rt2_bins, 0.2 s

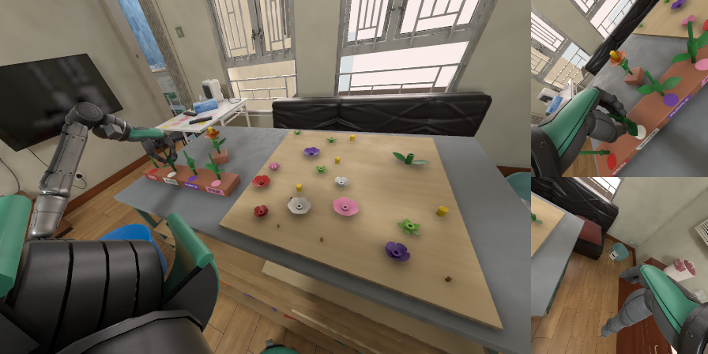R 482 -323 1134, 0 0 -100, 100 0 0, 96, tips 15 -12 123, 21 106 124, 4 106 125, -13 107 122, -28 104 102. L 264 697 941, 5 6 -100, -99 -10 -6, 10, tips 15 -33 124, 24 -60 125, 6 -57 125, -10 -41 61, -22 -40 55. Base. Head 45 30. Camera 165 64 1216, 49 61 -62, 69 -71 -16

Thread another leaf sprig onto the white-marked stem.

0 128 128 128 128 128 128 0 128 128 128 128 128 128 128 128 128 128 128 128 128 128 128 128 128 128 128 128 128 207 128 131 128 128 126 128 128 123 128 128 128 129 128 128 129 128 128 128 128 128
